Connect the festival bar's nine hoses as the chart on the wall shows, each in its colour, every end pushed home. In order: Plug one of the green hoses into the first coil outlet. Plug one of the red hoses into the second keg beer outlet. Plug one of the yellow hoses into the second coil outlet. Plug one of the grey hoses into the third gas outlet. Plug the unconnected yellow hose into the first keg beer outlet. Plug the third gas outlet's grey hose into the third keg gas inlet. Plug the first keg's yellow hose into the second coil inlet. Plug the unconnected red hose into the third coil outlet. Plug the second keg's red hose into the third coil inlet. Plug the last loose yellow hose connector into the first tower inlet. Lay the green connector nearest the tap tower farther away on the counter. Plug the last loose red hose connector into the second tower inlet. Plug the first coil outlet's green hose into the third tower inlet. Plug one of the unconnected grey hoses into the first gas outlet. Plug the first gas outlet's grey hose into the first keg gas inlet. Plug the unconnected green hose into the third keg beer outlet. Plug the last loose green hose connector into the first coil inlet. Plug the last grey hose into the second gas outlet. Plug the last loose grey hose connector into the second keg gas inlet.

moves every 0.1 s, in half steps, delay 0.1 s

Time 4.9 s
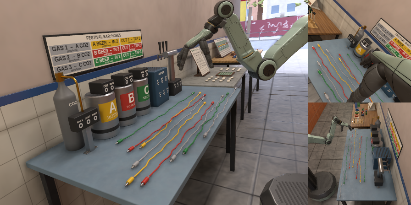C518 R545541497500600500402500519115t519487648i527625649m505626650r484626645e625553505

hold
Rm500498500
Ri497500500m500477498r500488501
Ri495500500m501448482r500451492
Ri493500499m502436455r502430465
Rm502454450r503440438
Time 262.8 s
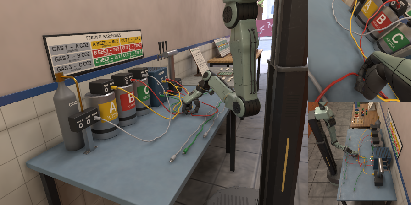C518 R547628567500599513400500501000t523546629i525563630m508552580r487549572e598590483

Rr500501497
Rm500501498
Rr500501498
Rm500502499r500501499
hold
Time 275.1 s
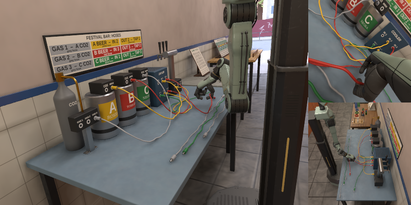C518 R574613590504599513406500534008t522536629i524576631m508552590r487549580e594591500

hold
Rt500499500i499501500
R502502499t500496500i499504500
R503504498t500492501i499508499
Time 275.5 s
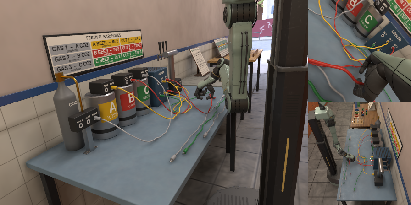C518 R574613590504599512406500534009t522536629i524576631m508552590r487549580e594591500

R505506497t500490501i499510499
R508508497t499489502i498511501
R509510496t498490504i498509505
R508508494t499494504
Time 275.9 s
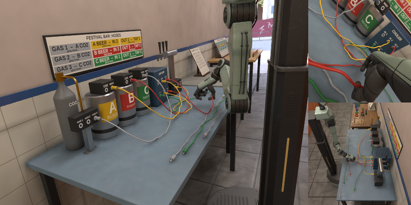C518 R575614589504599512406500534025t522526630i522587631m508552590r487549580e594591499

R507508495
R508506497t499499501
R508504497t499500500
R505504497t500500499
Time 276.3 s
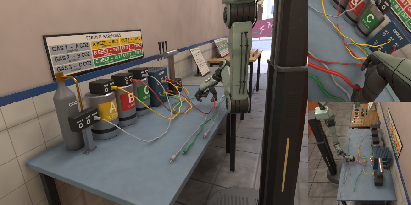C518 R577616588504599513406500534034t521520634i521593635m508552590r487549580e594591497

Rt501500500
R500500500
hold
hold
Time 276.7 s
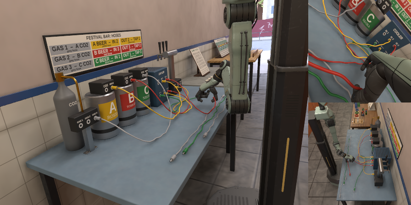C518 R578616588504599513406500534034t521520634i521593635m508552590r487549580e594591497

R500502503t499498503i499502503
R499506506t499495508i499505508
R499510508t499493512i499508513
R497514510t499493510i500505510
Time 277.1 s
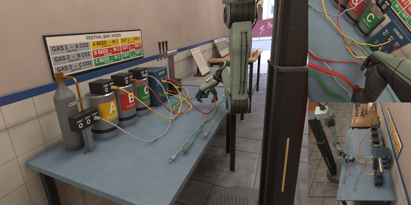C518 R578617589504599512406500534037t520517638i520596639m508552590r487549580e594591497

R498516511t500491507i500508506
R498516511t502494503i500506502
R499512508t503496501
R501508504t502498500
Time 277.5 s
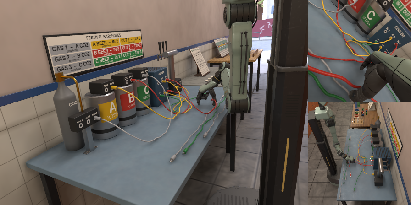C518 R577620591504599512406500534053t520507649i519606650m508552590r487549580e594591498

R501506502t498498500
R500502500
R500494500t498500500
R500484500
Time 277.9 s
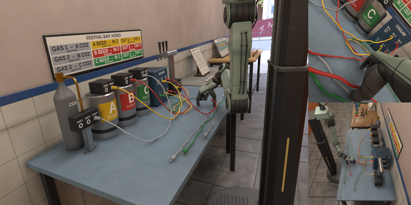C518 R577622592504599512406500534056t520504649i519607650m508552590r487549580e594591498

R500470500
R502458499
R503452498
R503448498
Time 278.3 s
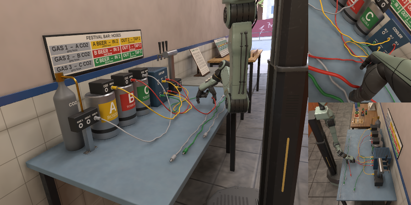C518 R577616592504599513406500534056t520505649i519607650m508552590r487549580e595591500

R503452500
R504460502
R504476502
hold
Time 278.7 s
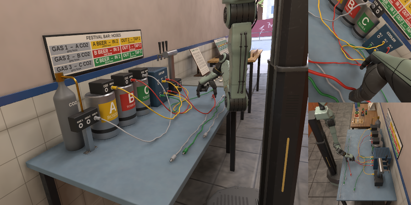C518 R578605592504599513406500534056t520505649i519607650m508552590r487549580e595591505

hold
hold
R505496497
R513490493
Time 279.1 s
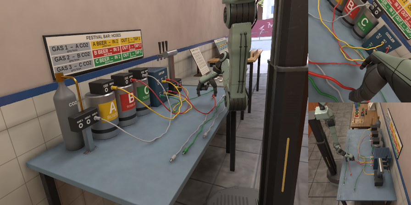C518 R579604591504599512406500534056t520505649i519607650m508552590r487549580e595591506

R519478492
R520464493
R517450500
R510460503500502500500
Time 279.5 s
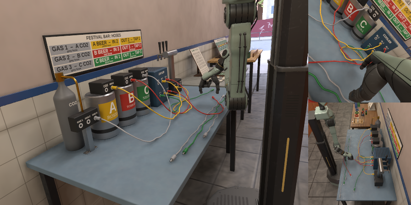C518 R583598590504599513406500534056t520505649i519607650m508552590r487549580e596591508

R502482503
hold
hold
hold
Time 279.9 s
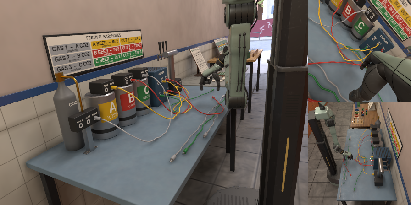C518 R583594591504599513406500535056t520505649i519607650m508552590r487549580e597590512

R499500513497506500500t500501500i500499500
R499500526496512501500t500505500i500495500
R500504527493524500500t500507499i500492496
R505508524487536499500t500509493i500490490
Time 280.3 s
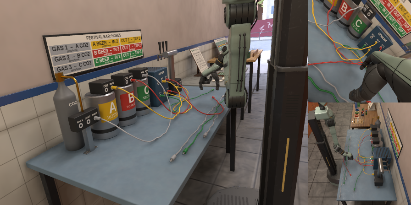C518 R583594594505599510409501541052t520507649i519604650m508552590r487549580e597590514

R508510521487544499500t501511485i502490485
R511512519488548501500t502510482i502491485
R512514516491550504500t502508486i502491490
R512514516492550503500t501507494i501491496
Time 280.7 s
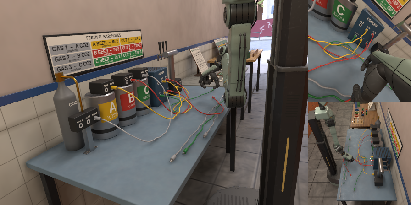C518 R585597598506600498428506569030t522521632i521590633m508552590r487549580e597590515

R512514516494550502500t500509498i501490499
R512514516495550503500t500509500i501493500
R513514515498550504500i500495500
R513514515498550504500t500505500i500496500
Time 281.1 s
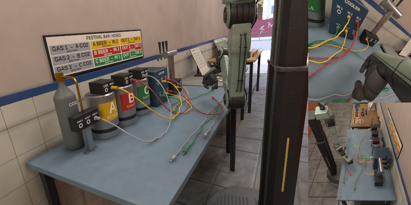C518 R588600602500600491459508591015t522531629i523579631m508552590r487549580e596590512

R512514513499550506500t501500500i500499500
R510514515500550507500t500501498i501493498m500500498r500500499
R510514515502550506500t500498500i500499500m500501500r500499500
R510514515502550506500t500502500
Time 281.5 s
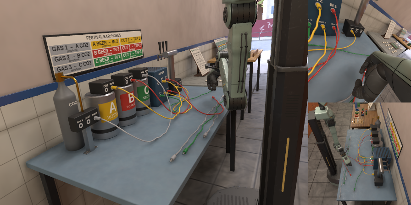C518 R590603605491599491496509600010t522534628i524574630m508552589r487549579e595591509

R510512515502550506500t500503499i500498499m500500501r500500501
R510512515502550506500t501510496i502491496m500500497r500501497
R509512513502548506500t500502500i500501500m500499500r500501500
R509512513505548507500i499504502m500500501
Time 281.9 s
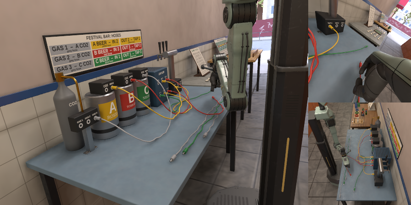C518 R592606608484599497533509594002t523540626i525570628m508553588r487549578e594591506

R510512515506550505500
R509512516506550505500
R508510514506548505500
R508510514508548504500
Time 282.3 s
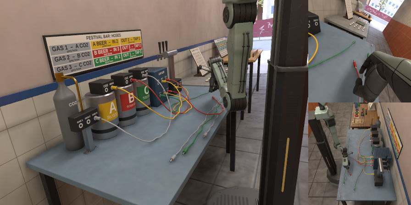C518 R594609612480598508565508575008t522537628i523576631m508553589r487549580e594591506

R509510516508550501500
R509510516508550501500
R509510516511548502500
R509510516513548501500
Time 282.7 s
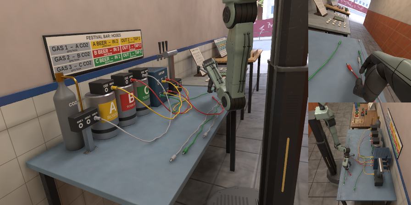C518 R596611616483596522588505546008t522537628i523576631m508553589r487549580e593591508

R509510516513548498500
R510512517517546496500
R509512516517538496500
R508514514515530497500
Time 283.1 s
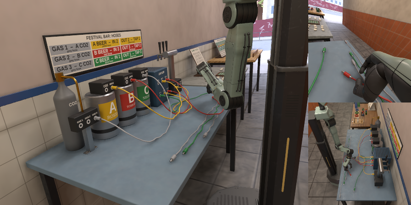C518 R599613620495593537599501513008t522537628i523576631m508553590r487549580e591590512

R505514514512522496500
R504516512508514497500
R503514508
R502512506500502500500
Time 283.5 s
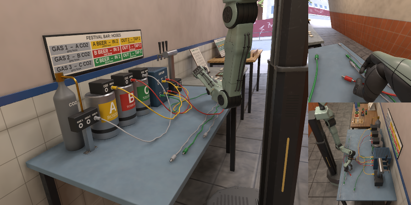C518 R600616624502590544600498499008t522537628i523576631m508553590r487549580e590590515

hold
hold
R500500500
hold
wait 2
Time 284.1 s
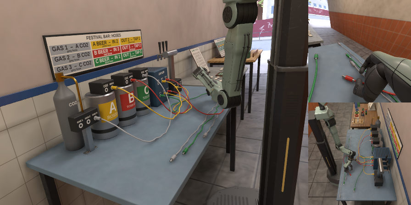C518 R600618624503590544600498498008t522537628i523576631m508553589r487549580e590590515

R501510512
R500520524
R500530532
R500534532
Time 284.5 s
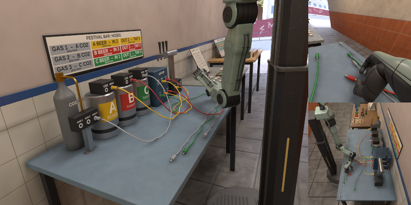C518 R600621628503590544600498498008t522537628i523576631m508553589r487549580e589589517

R500534524
R499528516
R500520507
R501512504
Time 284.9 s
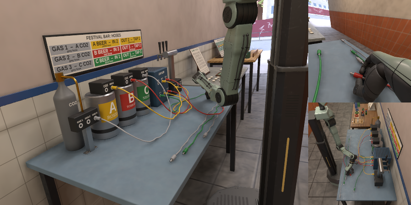C518 R600628633503590544600498498008t522537628i523576631m508553590r487549580e589589521

R500506503
hold
Rt500499501r500499500
hold
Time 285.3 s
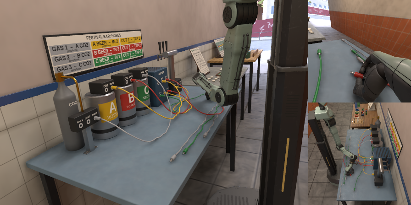C518 R600628633503590544600498498007t523538628i523576631m508553590r487549580e589588522

hold
Rt499499502
hold
Rt499501501i500497500
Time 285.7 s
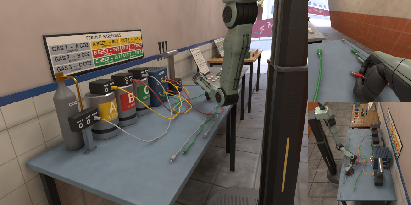C518 R600628633502590544600498498007t522538628i523576631m508553589r487548580e589588522

Rt500503501i501495500
Ri501495500
Ri501495500
R502504499t500500499i500497498
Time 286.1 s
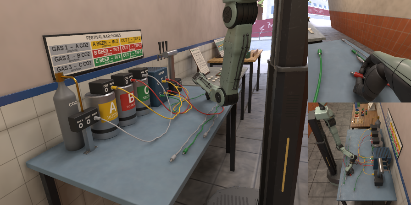C518 R600628633502590544600498498003t523540628i524572631m508553589r487548580e589588522

Rt501510495i502489494m500500497r500501498
Rt502519491i504482489m500500496r500500496
Rt502522489i504479488
Ri504480488m500500496r500500496
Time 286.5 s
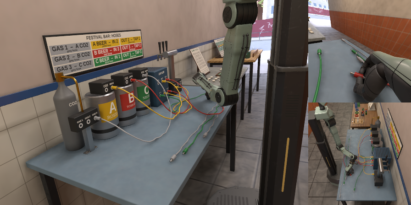C518 R600628633502590544600498498001t523541627i524569630m508553586r487548577e589588522

Rt502521489m500500496r500500497
R500504500m500500496r500500497
Rm500500496r500501497
hold
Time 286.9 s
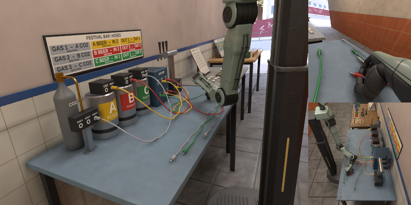C518 R600628633503590544600498498000t523542627i525569630m508553582r487548573e589588522

Rm500500496r500501497
hold
Rm500501497r500501497
hold
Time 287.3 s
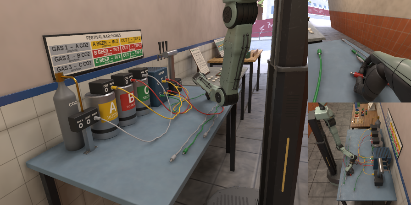C518 R600628633502590544600498498000t523542627i525569630m508553577r487550570e589588522

hold
R504482502500498500500r500501499
R506460508501494502500
R500442517500482503500t502517491i503483490m500501499r500501499
R491434526501470504500t502513494i502487493m500501498r500501498
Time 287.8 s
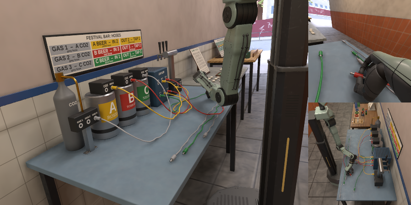C518 R601624634501590544600499500001t522542628i525569630m508554576r487551567e589588522

R471434538501464504500t501509496i501490495
R450440550501462504500r500501500
R437446560501462504500
R430450564501464504500t502512495i503488494m500500501r500500501
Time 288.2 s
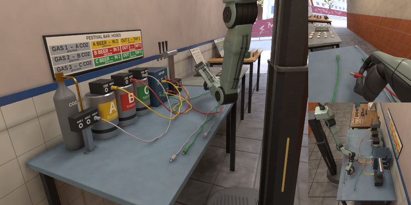C518 R594610642487590543597502526002t522541628i524569630m508555574r487552566e589587526

R427456567498466504500t502514493i503486492
R426462568496466505500t502516492i503484491
R423468572493466505500t503518490i502482489
R425476573493466505500t503521489i502481487
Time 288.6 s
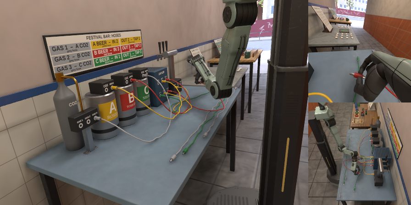C518 R578601656474590536586505550001t522541628i526569631m508555575r487552567e585582540

R426486575492466506500t504522488i502480487
R432500573490466507500
R447516567489466508500
R461532560487468509500
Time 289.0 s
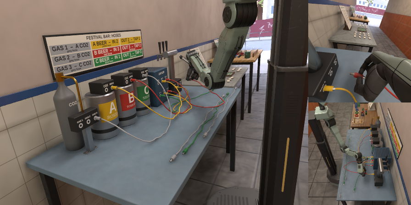C518 R561598672463591521570512570001t522541628i525568630m508555575r487552567e581572557

R473546549489472508500
R486554535490476507500
R490550524492482506500
R491538519495490503500
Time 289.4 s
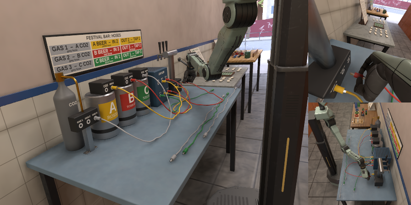C518 R554607682456590503552523582001t522541628i524568630m508555575r487552567e582562569

R491524511
R492512506
R494504502t504521488i504481488
Rt503517491i503485491
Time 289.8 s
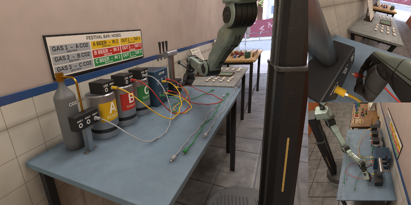C518 R552612685454589498548526584001t522541628i524568630m508555575r487552567e581558573

R500500500t502513494i502488494m500500498r499501499
Rt502510496i501491496m500500499
Rr499500500
Ri502491495m500500501r500499501
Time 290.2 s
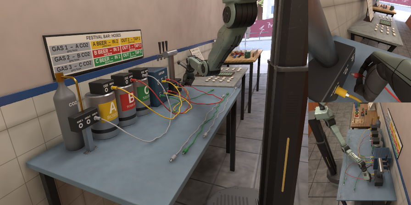C518 R552612685454589499548526584002t522541628i524569631m508555574r486553566e581558573

hold
R500500500
hold
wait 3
R496500505
